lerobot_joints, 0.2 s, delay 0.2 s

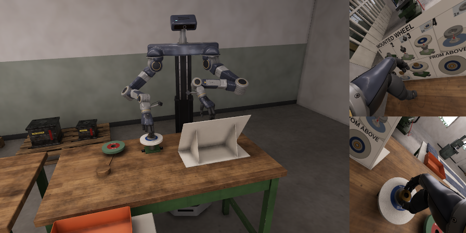R joints 73 46 -97 103 34 -59 18, 479 -216 122, -1 0 -100, 97 26 -1, 31, tips 15 25 124, 23 71 125, 6 70 125, -10 41 57, -21 40 52. L joints 36 64 -99 118 30 -113 115, 403 151 202, 0 0 -100, -76 -65 0, 66, tips 15 -6 124, 24 -87 125, 6 -87 125, -9 -40 66, -21 -39 59. Torso joints 744. Base. Camera 1797 12 782, -92 -5 -38, -4 100 -3
{"right_j1.pos": 73.4, "right_j2.pos": 45.5, "right_j3.pos": -96.9, "right_j4.pos": 102.7, "right_j5.pos": 34.4, "right_j6.pos": -58.8, "right_j7.pos": 18.1, "right_grip.pos": 32, "right_thumb_x.pos": 14.9, "right_thumb_y.pos": 24.7, "right_thumb_z.pos": 124.1, "right_index_x.pos": 23.4, "right_index_y.pos": 71.2, "right_index_z.pos": 125.4, "right_middle_x.pos": 6.5, "right_middle_y.pos": 70.5, "right_middle_z.pos": 125.0, "right_ring_x.pos": -10.1, "right_ring_y.pos": 41.5, "right_ring_z.pos": 56.8, "right_little_x.pos": -21.4, "right_little_y.pos": 40.3, "right_little_z.pos": 51.6, "left_j1.pos": 36.4, "left_j2.pos": 64.0, "left_j3.pos": -99.2, "left_j4.pos": 118.4, "left_j5.pos": 29.7, "left_j6.pos": -113.4, "left_j7.pos": 115.0, "left_grip.pos": 68, "left_thumb_x.pos": 14.6, "left_thumb_y.pos": -6.5, "left_thumb_z.pos": 124.4, "left_index_x.pos": 23.6, "left_index_y.pos": -87.3, "left_index_z.pos": 125.2, "left_middle_x.pos": 6.2, "left_middle_y.pos": -86.9, "left_middle_z.pos": 125.3, "left_ring_x.pos": -9.4, "left_ring_y.pos": -40.0, "left_ring_z.pos": 65.7, "left_little_x.pos": -21.2, "left_little_y.pos": -38.9, "left_little_z.pos": 59.2, "t1.pos": 743.7, "forward.pos": 0.0, "left.pos": 0.0, "turn_left.pos": 0.0}

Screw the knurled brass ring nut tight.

{"right_j1.pos": 59.8, "right_j2.pos": 30.6, "right_j3.pos": -87.1, "right_j4.pos": 103.4, "right_j5.pos": -0.8, "right_j6.pos": -84.1, "right_j7.pos": 58.9, "right_grip.pos": 17, "right_thumb_x.pos": 18.8, "right_thumb_y.pos": 44.6, "right_thumb_z.pos": 118.1, "right_index_x.pos": 22.6, "right_index_y.pos": 61.8, "right_index_z.pos": 123.5, "right_middle_x.pos": 6.3, "right_middle_y.pos": 60.7, "right_middle_z.pos": 122.1, "right_ring_x.pos": -10.0, "right_ring_y.pos": 42.4, "right_ring_z.pos": 55.9, "right_little_x.pos": -21.2, "right_little_y.pos": 40.8, "right_little_z.pos": 51.1, "left_j1.pos": 36.4, "left_j2.pos": 63.9, "left_j3.pos": -99.4, "left_j4.pos": 118.3, "left_j5.pos": 29.5, "left_j6.pos": -113.3, "left_j7.pos": 115.0, "left_grip.pos": 69, "left_thumb_x.pos": 14.7, "left_thumb_y.pos": -6.3, "left_thumb_z.pos": 124.4, "left_index_x.pos": 23.6, "left_index_y.pos": -87.5, "left_index_z.pos": 125.2, "left_middle_x.pos": 6.2, "left_middle_y.pos": -87.1, "left_middle_z.pos": 125.3, "left_ring_x.pos": -9.4, "left_ring_y.pos": -40.2, "left_ring_z.pos": 65.8, "left_little_x.pos": -20.8, "left_little_y.pos": -38.9, "left_little_z.pos": 58.6, "t1.pos": 744.8, "forward.pos": -0.1, "left.pos": 0.1, "turn_left.pos": 0.0}
